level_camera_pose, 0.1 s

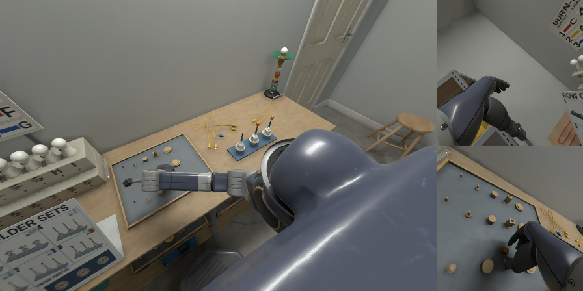R -256 680 360, 0 100 -1, -16 1 99, 14, tips 15 27 124, 15 67 125, 6 44 74, -10 40 66, -21 39 59. L -584 326 -123, -75 62 -24, 64 77 -2, 96, tips 15 12 123, 21 -106 124, 4 -106 125, -13 -107 122, -28 -104 102. Base. Head -43 49. Camera 718, 0 76 65, 100 0 0
R436670340500600499484501599014t500500500i500500500m500500500r500500500l500500500 L354582219425562476564577498096t500500500i500500500m500500500r500500500l500500500 B500500500 E500500

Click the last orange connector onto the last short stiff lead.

R436672340500600499484501599014t500499499i500500499r500500499
